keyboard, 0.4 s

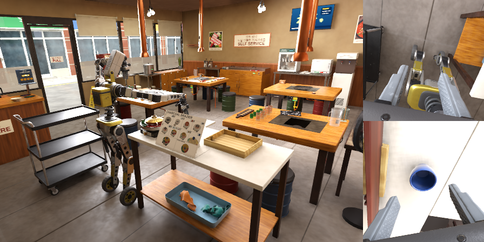R 38 695 2158, 25 97 -5, 19 0 98, 74. L -622 342 2483, 1 100 0, 74 0 -67, 46. Base. Camera 798, -1 33 94, 100 3 0

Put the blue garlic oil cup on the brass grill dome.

R> d5 f27 e1
